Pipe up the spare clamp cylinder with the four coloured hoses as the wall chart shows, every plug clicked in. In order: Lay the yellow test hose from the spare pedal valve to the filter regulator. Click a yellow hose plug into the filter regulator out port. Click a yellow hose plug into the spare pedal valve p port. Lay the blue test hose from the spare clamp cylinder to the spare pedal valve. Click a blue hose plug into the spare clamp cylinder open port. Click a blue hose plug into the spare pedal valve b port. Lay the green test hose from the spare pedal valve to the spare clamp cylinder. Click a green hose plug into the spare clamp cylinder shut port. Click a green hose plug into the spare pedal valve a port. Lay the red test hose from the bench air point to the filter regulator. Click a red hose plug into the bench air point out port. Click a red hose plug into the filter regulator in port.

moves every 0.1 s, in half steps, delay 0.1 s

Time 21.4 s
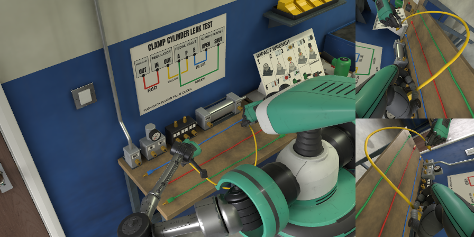C538 R556756556480588542409499458000t518538607i519554609m507546562r490544555l478542550e665696523 L491757508465588532432500427000t518461607i519447608m507454562r490457556l478458551e460714399

R422524530500494500500t503522484i505479483 L476524579500520500500i506524480
R436526528t503524482i506477481 L476526564500514500500
R447524526502498501500t504525481i506476480 L480524552500510500500
R459520523t503525481 L484520540502506501500
R471514516 L488514531502504501500
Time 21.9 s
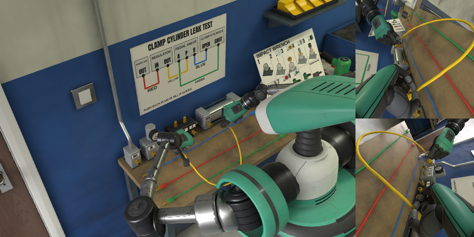C538 R537761564478589541412500452000t518539607i519553609m507546562r490544556l478542550e645699534 L485763527472589537420500440000t518461607i519447609m507454562r490457556l478458551e462718415

R486508510t503523483i505478482 L494508515t503476482i505522482
Rt502520487i504481486r500500499 L497502505500502500500t502480486i504519485m500500499r500499499l500500499
Rt501515490i503485489m500500499l500501499 Lt502484490i504516489m500500498r500499498l500499499
Rt501513493i503487492 Lt501487492i503513491m500500499
Rt501513492 Lr500500499
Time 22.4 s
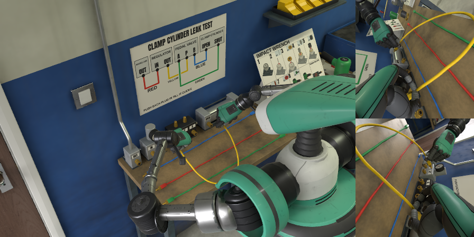C538 R533763566477588541412500452000t518538607i519554609m507546562r490543555l478542550e641700535 L484765532473588538419500442000t518461607i519447609m507454561r490456555l478458550e464719419

Rm500500501l501499501 Li503513491m500500501r500501501l500501501
hold
L498508496498498499500
L492524494497494498500l501500500
L486538492495492497500
